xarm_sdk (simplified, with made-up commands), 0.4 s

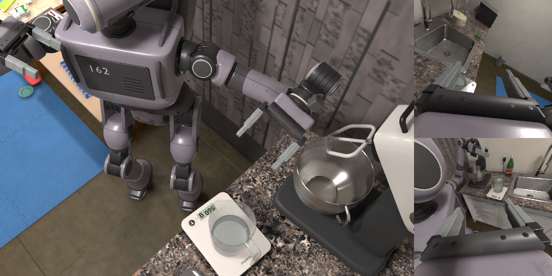R 264 -99 395, 12 92 -37, 99 -10 6, 94. L 376 448 358, 77 -53 -36, -43 -85 31, 94. Camera 803 432 1061, -52 -12 -85, -23 97 0
right.set_servo_cartesian([264.5, -98.7, 395.1, 170.2, -68.2, 93.3])
right.set_gripper_position(850)
left.set_servo_cartesian([375.7, 447.6, 358.4, 138.8, -61.7, 10.7])
left.set_gripper_position(850)

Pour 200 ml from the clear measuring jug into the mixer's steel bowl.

right.set_servo_cartesian([264.7, -98.8, 395.0, 170.2, -68.2, 93.3])
left.set_servo_cartesian([411.6, 431.7, 325.8, 137.1, -49.9, 15.1])
